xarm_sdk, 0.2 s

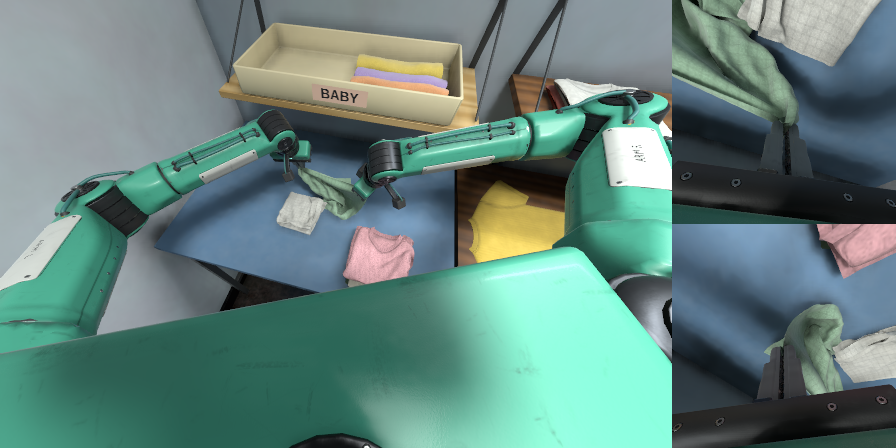R 532 -182 141, 38 1 -93, -54 81 -21, 2. L 676 2 143, 36 -19 -91, 29 95 -8, 4. Base. Camera 122 -13 687, 49 -9 -87, -18 -98 0
right.set_servo_cartesian([531.9, -182.0, 141.1, -167.0, 18.1, -142.1])
right.set_gripper_position(15)
left.set_servo_cartesian([676.0, 2.4, 143.3, -174.7, 23.8, 165.1])
left.set_gripper_position(33)
base.move(0.0, 0.0, 0.0)

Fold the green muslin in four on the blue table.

right.set_servo_cartesian([529.9, -184.8, 139.8, -166.9, 17.4, -142.5])
right.set_gripper_position(22)
left.set_servo_cartesian([681.5, 9.9, 144.2, -175.5, 24.1, 164.9])
left.set_gripper_position(46)
